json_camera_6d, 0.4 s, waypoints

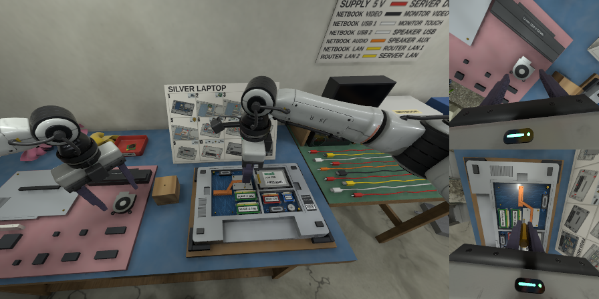R 66 80 500, 0 70 71, 7 -71 70, 17. L -319 137 493, 0 70 71, 66 -53 53, 82. Base. Head 0 45. Camera 1335, 0 -71 -71
{"right": {"position": [0.066, 0.080, 0.500], "rotation": [-0.998, -0.049, 0.043, 0.065, -0.708, 0.703], "gripper": 0.017}, "left": {"position": [-0.319, 0.137, 0.493], "rotation": [-0.747, -0.471, 0.469, 0.665, -0.530, 0.526], "gripper": 0.082}, "base": [0.000, 0.000, 0.000], "head": [-0.001, 0.785]}

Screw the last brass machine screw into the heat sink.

{"right": {"position": [0.068, 0.075, 0.496], "rotation": [-0.990, 0.102, -0.097, -0.141, -0.701, 0.699], "gripper": 0.000}, "left": {"position": [-0.318, 0.137, 0.494], "rotation": [-0.747, -0.471, 0.469, 0.665, -0.529, 0.527], "gripper": 0.082}, "base": [0.000, 0.000, 0.000], "head": [-0.002, 0.785]}
